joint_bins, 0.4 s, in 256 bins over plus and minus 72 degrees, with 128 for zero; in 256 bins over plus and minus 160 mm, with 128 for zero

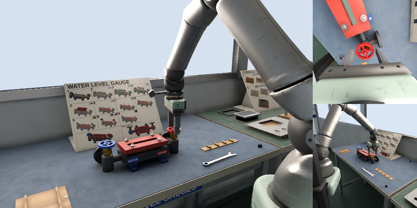R joints 27 32 -30 107 21 47 92, 357 -376 954, 0 0 -100, 36 -93 0, 66. Torso joints 545. Camera 321 472 1262, 12 -96 -24, -99 -12 0

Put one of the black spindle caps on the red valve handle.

130 122 126 129 124 132 123 143 128
